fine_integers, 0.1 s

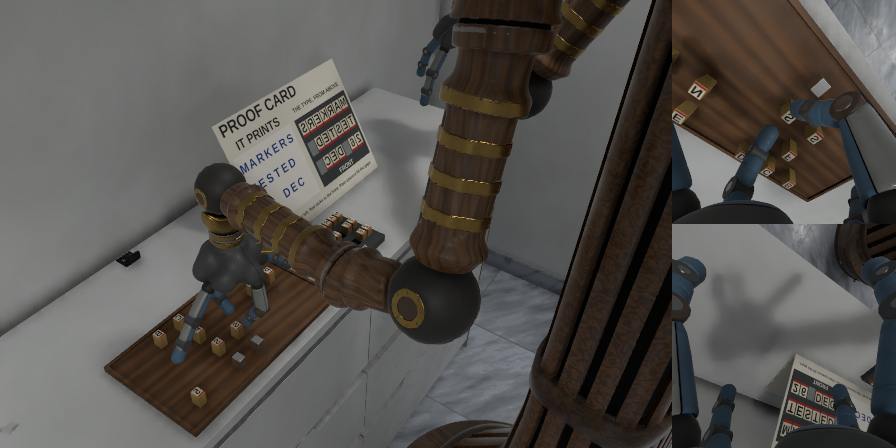R 568 -349 1122, 0 0 -100, 0 100 0, 195, tips 0 -110 179, 109 0 179, 0 109 179, -109 0 179. L 433 407 958, 0 -1 -100, -98 -21 0, 26, tips 0 23 178, 146 0 158, 0 -23 179, -145 0 158. Camera -300 833 1826, 58 -53 -62, -67 -74 1
56836,-34882,112220,8,-31395,36,19540,0,-10960,17892,10938,2,17899,1,10940,17898,-10938,2,17899,43334,40672,95813,24321,-19743,108,2559,0,2255,17837,14553,1,15776,44,-2264,17867,-14543,1,15754

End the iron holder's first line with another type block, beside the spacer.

56842,-34901,112208,16,-31399,22,19540,0,-10955,17894,10935,2,17900,1,10935,17900,-10936,2,17900,43137,41687,95411,24391,-19809,20,2582,0,2302,17846,14484,1,15830,45,-2281,17888,-14549,1,15746
